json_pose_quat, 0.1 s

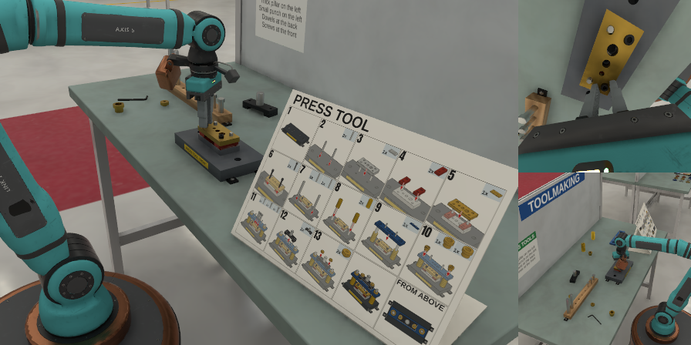R 413 -157 955, 0 0 -100, -97 -25 0, 20. Base. Camera -460 -871 1418, 74 47 -48, 54 -84 3
{"arm": {"position": [0.413, -0.157, 0.955], "rotation": [0.000, 0.789, -0.614, 0.002], "gripper": 0.020}, "base": [0.000, 0.000, 0.000]}

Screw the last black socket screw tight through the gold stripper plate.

{"arm": {"rotation": [0.000, 0.940, -0.340, 0.002], "gripper": 0.000}}
